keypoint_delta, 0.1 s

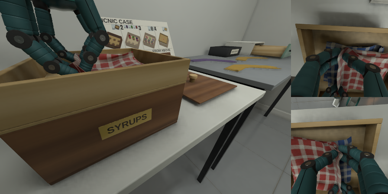R -106 40 159, -1 100 0, -86 0 -51, 0, tips 0 -12 143, 12 6 145, -12 5 145. L -165 39 264, 0 100 0, 86 0 51, 3, tips 0 14 143, 12 -5 145, -12 -7 145. Base. Head 0 30. Camera 987, 0 50 87, 100 0 0

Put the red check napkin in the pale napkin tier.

R500498500549501530449500471t500471502i500531502m500531501 L500499500557500533443500466t500531503i500462502m500465502 B500500500
